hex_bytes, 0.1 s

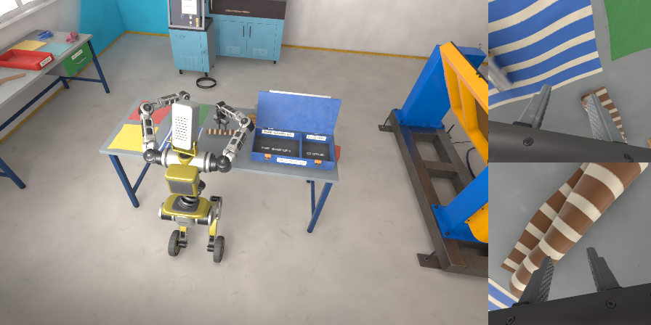R -136 1324 1573, 0 100 0, 79 0 -61, 46. L -351 1263 1595, 17 99 -3, 68 -10 73, 50. Base. Camera 1386, 2 73 68, 100 -2 0

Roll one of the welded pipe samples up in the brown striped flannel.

7F380282880080080094B8008008008008008008C0800800800
